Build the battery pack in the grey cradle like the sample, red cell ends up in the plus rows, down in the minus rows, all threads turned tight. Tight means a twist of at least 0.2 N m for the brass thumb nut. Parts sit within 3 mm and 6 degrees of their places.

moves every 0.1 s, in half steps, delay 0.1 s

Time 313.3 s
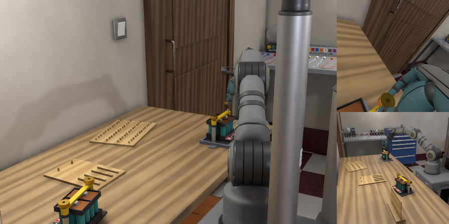C518 R553611628474597501502500600012t512522604i513556605m506538553e554565524

R497498500
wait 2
R500502500502500501500
R503504500
R503514500
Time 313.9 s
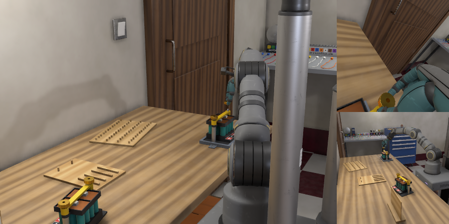C518 R553611628474596501502499600012t512522604i513556605m506538553e553565524

R501522498502500501500
R498522499
R500514500
R499508502
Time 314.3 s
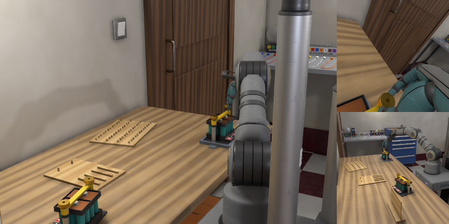C518 R553614628473596502502499600012t512522604i513556605m506538553e554565524

R499508502
R497508500
R498508499
hold
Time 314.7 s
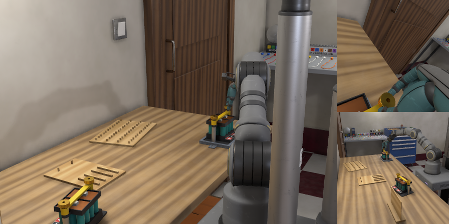C518 R553616628473596502502499600012t512522605i513556605m506538553e554565524

R500506500
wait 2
Rt501505499i501496499
Rt499500500i500499500
Rt500499500i500501500
R499498502t500498500i500502500
R500488500t500498500i500503500
